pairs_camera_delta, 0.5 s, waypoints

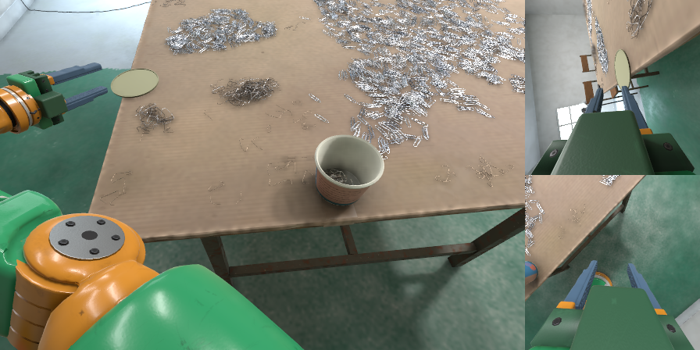R 377 51 241, 19 41 89, 72 56 -41, 57. L -323 -186 548, 40 -54 74, -9 78 62, 34. Camera 378, 0 -59 -81

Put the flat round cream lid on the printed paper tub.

R: position x=+0 y=+0 z=+0 rotation rx=+0.0 ry=+0.1 rz=+0.0 | L: position x=-16 y=+26 z=+22 rotation rx=+12.3 ry=+3.7 rz=-3.5
